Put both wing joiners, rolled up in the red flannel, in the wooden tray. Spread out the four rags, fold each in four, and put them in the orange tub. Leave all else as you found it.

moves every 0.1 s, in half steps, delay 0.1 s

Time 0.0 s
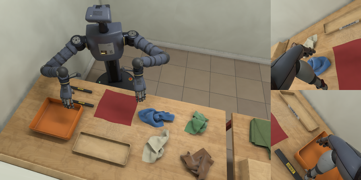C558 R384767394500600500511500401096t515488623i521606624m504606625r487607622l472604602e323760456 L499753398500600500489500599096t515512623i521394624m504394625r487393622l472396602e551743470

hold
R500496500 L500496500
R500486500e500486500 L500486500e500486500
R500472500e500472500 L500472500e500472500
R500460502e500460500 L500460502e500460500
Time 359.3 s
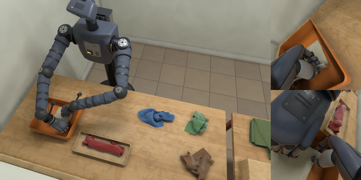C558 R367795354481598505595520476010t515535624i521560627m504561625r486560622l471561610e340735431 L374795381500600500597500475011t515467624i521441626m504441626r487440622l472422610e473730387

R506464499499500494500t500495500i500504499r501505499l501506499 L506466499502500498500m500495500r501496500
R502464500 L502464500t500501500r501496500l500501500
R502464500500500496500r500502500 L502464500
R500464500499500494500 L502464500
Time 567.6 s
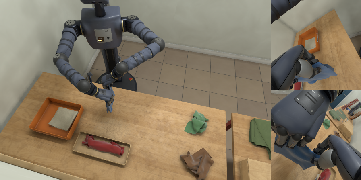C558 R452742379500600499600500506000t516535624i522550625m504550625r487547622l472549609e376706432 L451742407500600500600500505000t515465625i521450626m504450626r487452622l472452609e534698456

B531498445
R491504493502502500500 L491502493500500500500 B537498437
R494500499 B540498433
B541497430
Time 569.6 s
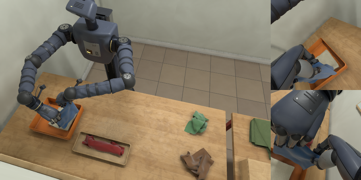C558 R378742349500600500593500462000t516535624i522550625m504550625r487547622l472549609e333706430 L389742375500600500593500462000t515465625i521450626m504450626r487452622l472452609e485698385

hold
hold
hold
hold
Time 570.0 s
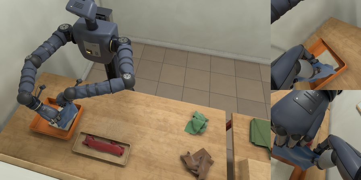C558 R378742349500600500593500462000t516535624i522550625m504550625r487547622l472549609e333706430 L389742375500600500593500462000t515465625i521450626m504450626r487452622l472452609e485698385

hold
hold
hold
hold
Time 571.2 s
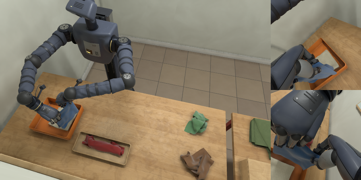C558 R378742349500600500593500462000t516535624i522550625m504550625r487547622l472549609e333706430 L389742375500600500593500462000t515465625i521450626m504450626r487452622l472452609e485698385

hold
hold
hold
hold
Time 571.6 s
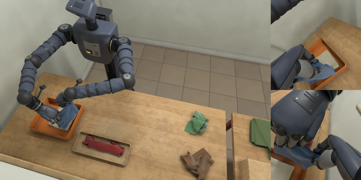C558 R378742349500600500593500462000t516535624i522550625m504550625r487547622l472549609e333706430 L389742375500600500593500462000t515465625i521450626m504450626r487452622l472452609e485698385

hold
hold
hold
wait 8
R488500503500498500500 L488500503500498500500
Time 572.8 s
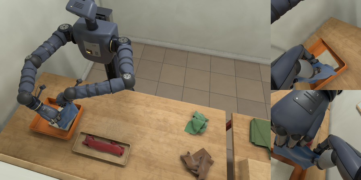C558 R378742349500600500593500462000t516535624i522550625m504550625r487547622l472549609e333706430 L389742375500600500593500462000t515465625i521450626m504450626r487452622l472452609e485698385

R477502508500496500500 L475502508
R465502511500496500500 L463502511500496500500
R455502514500494500500 L455502514500494500500
R453502514500492500500 L451502516500494500500
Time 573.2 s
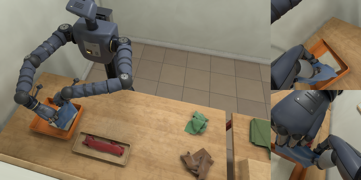C558 R372742351500600500594500465000t516535624i522550625m504550625r487547622l472549609e330706431 L383742377500600500593500464000t515465625i521450626m504450626r487452622l472452609e482698384

R451504514500492500500 L451502516500494500500
R451504514500494500500 L449504515500492500500e460488504
R449504515500494500500 L449504517498492500500
R451502514500492500500 L449502517498494500500
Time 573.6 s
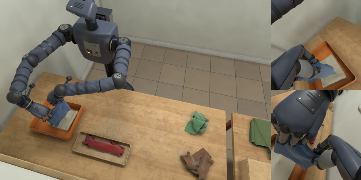C558 R362743354500600500595500470000t516535624i522550625m504550625r487547622l472549609e325708434 L372743380500600500595500469000t515465625i521450626m504450626r487452622l472452609e472697385

R451502514502492500500 L449502517500494500500
R451504512500494500500e487494509 L449504515500492502500
R451508512500494500500 L451506514500494502500
R451510514 L451506514500496500500e455494510
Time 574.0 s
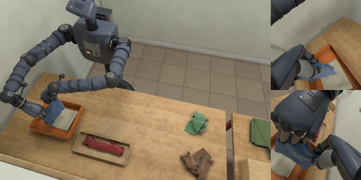C558 R351744357500600500597500475000t516535624i522550626m504550625r487547622l472549609e322708436 L361744383500600500597500474000t515465625i521450626m504450626r487452622l472451610e463696386

R453512514 L449510517500496500500
R451514512 L449514515
R453516512 L451518514
R453518510 L453516512
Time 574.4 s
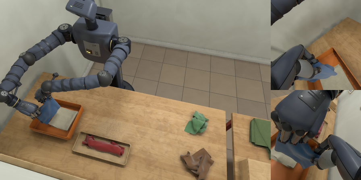C558 R341747360500600500597500476000t516535624i522550626m504550625r487547622l472549609e318709439 L350746386500600500597500476000t515465625i521450626m504450626r487452622l472451610e452697388

R455518510 L453516512
R455518512 L451516514
R455520512 L451518514e450528520
R461528509 L457524512
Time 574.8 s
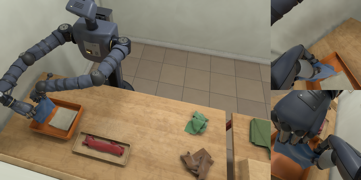C558 R331751362500600500597500476000t516535624i522550626m504550625r487547622l472549609e316711441 L339750389500600500597500476000t515465625i521450626m504450626r487452622l472451610e441700392

R470538507 L463534509
R482546504 L472542506
R494548503 L484548505
R508548499 L498550500
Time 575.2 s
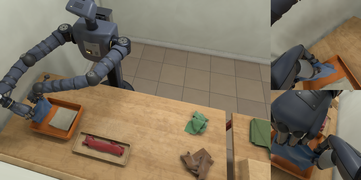C558 R325759364500600500597500476000t516535624i522550626m504550625r487547622l472549609e315714442 L332757391500600500597500476000t515465625i521450626m504450626r487452622l472451610e433706396

R518546496500500502500 L510550497
R530538493500498504500 L524546494
R539532491501498506500e508508495 L535538491e534528481
R545528488501500506500 L543530488e542524478
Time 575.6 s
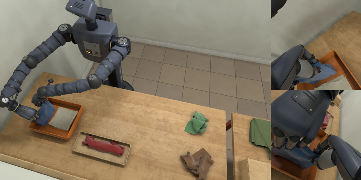C558 R329769363499600500597502476000t516535624i522550626m504550625r487547622l472549609e316719442 L335768390500600500597500476000t515465625i521450626m504450626r487452622l472451610e434712395

R543526490501502506500 L545528490
R541530490503500508500 L543530490
R541532490503500508500 L541532490
R541532490501500506500 L539534491
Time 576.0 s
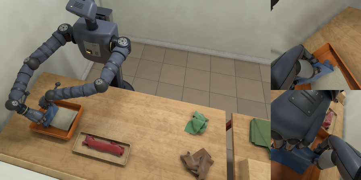C558 R338775360493600502597507476000t516535624i522550626m504550625r487547622l472549609e319721440 L344774388500600500597500476000t515465625i521450626m504450626r487452622l472451610e444717391

R539532491501500506500 L539534491
R539534491501500506500 L539534491
R537534491501500506500 L539534491
R539534491501500506500 L539536491
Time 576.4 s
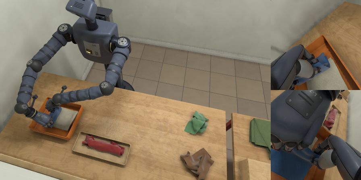C558 R347782358489599503596512476000t516535624i522550626m504550625r487547622l472549609e323724437 L352782386500600500597500476000t515465625i521450626m504450626r487452622l472451610e452721388

R539532491503500506500 L539536491e534512493
R539532491501500506500 L539534491
R537532491501500506500 L539532491
R536530493501500506500e529504483 L535530491
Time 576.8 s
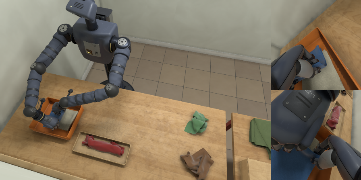C558 R355790356484599504596516476000t516535624i522550626m504550625r487547622l472549609e329727434 L361789383500600500597500476000t515465625i521450626m504450626r487452622l472451610e459724387

R530526493 L531526491
R524518494500500504500 L524522494
R518514496 L518516496
R508508497 L508508499
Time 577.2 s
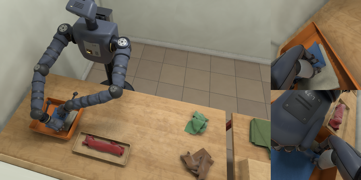C558 R361795355481598505595520477000t516535624i522550626m504550625r487547622l472549609e335728431 L367795382500600500597500476000t515465625i521450626m504450626r487452622l472451610e465727387

hold
L500500500
hold
R502498500 L502498500t502481494l500499500
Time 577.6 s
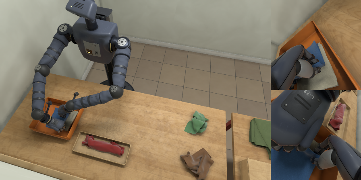C558 R361795355481598505595520476000t516535624i522550626m504550625r487547622l472549609e336729431 L368795382500600500597500476000t515465625i521450626m504450626r487452622l472451610e466728387

R508494499t500509497i499498499m500502500r500506501l499505501 L508494499t501488496i499503498m500499499r499495500l499494501
R514490497t500497499i499511500m500512500r499514501l499513501 L514490497t501502499i500490501m500488500r500489500l499485501
R518482496t500489500i500518500m500515500r500522500l500519500 L518484496t500511500i500482501m500485500r500480500l500478500
R520476496t499486501i500519500m500515500r500518500l501518499 L518476496t500515500i500481500m500485499r500485500l501484499
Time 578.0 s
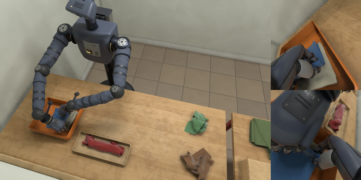C558 R363794354481598505595520476006t516535623i521555625m504557625r487556623l471558610e337728431 L370794381500600500597500476005t515464624i521445626m504443625r487444622l471441611e468727386

R514470497500500498500t499490501i500511500m500511500r501511499l501510499 L514470497t500511500i500488499m500490500r501490499l501493499
R508466499500500496500m500506500l501505499 L508466499i500496499r500495500l501496499
R504462500499500494500t500499500 L506464499t500501500
R502464500499500494500 L504462498r500498500e510472495
